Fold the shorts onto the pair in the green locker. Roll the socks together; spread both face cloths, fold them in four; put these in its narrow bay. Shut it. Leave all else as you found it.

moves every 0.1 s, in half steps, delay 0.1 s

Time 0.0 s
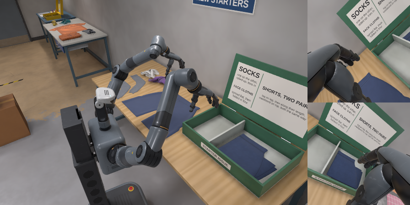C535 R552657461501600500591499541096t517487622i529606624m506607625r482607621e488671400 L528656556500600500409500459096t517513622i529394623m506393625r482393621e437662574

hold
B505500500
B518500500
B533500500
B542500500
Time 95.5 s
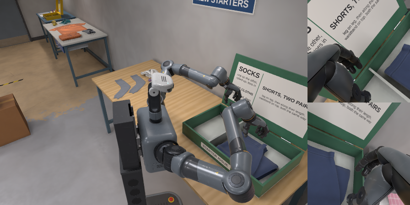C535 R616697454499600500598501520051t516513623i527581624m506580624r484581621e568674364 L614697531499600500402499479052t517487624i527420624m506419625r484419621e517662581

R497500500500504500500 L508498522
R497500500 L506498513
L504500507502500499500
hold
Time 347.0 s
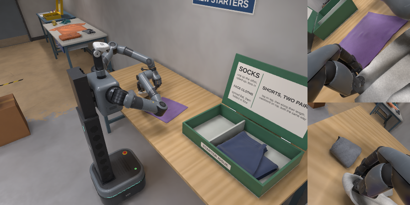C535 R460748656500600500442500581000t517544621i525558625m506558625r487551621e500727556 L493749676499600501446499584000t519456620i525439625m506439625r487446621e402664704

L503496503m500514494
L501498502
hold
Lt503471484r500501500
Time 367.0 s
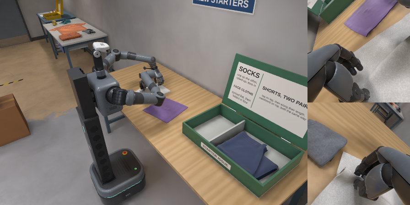C535 R463757681500600500441500581000t517544619i525560624m506559623r486558621e497718577 L496758707500600500442500581041t517482624i526425624m506425625r485426621e405681707

R490460513i498478491m500490497r500498500 L492460512t500499500
R490460516t505527484m500490496r500498500 L490460516
R489460517t505528484m500490496 L487460516
R486462520t505529484i498477490m500490496r500498500 L487462519
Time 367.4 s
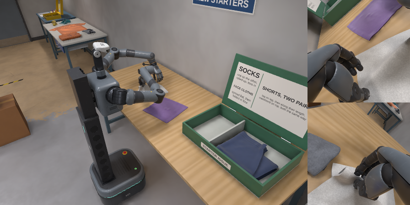C535 R461748685500600499441500581000t517544620i525560624m506558623r487556621e497714581 L494749710500600500442500581040t517481624i526425625m506425625r485426621e402677708

R485464523 L487464522
R485466523m500489496 L485466523
R484466524t506530483r500499500 L484466524
R482470525i498476489m500488495 L482468525
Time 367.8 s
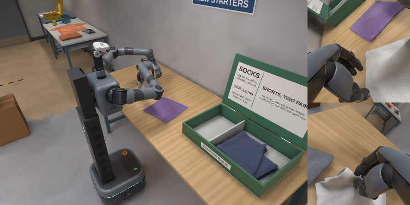C535 R458741690500600499441501581000t517544620i525560624m506558624r487554621e495710587 L491742715500600500442500581040t517481624i526425625m506425625r485426621e399675708

R482472525r500499500 L484472524e492488499
R487480522 L487482522e496490498
R492486515 L492488515
R495492507 L495494507
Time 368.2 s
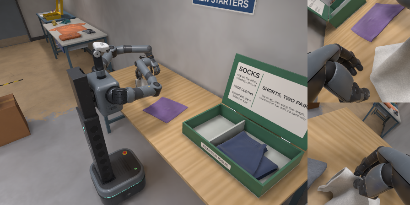C535 R455737694500600499441501581000t517544620i525560624m506558624r487553621e492707592 L488738720500600500442500581040t517481624i526425625m506425625r485426621e398673708

R498496504 L497496503
L498498501
hold
hold
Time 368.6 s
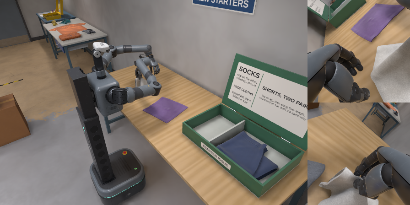C535 R454736695500600499441500581000t517544620i525560624m506558624r487553621e491706592 L488737720500600500442500581040t517481624i526425625m506425625r485426621e397673708

hold
hold
hold
hold
